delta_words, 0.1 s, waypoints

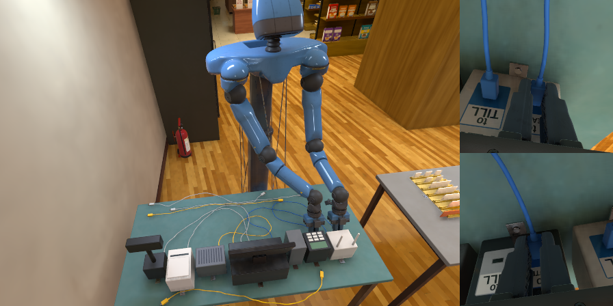R 383 1146 669, 4 93 -37, 99 1 11, 14. L 512 1145 682, 4 94 -35, 99 0 11, 14. Base. Camera 1195, -3 64 77, 100 5 0

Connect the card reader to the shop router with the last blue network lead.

R right 2 up 5 near 8 tipnear 1 close 14 L right 1 up 6 near 9 tipnear 1 close 14 B499500500
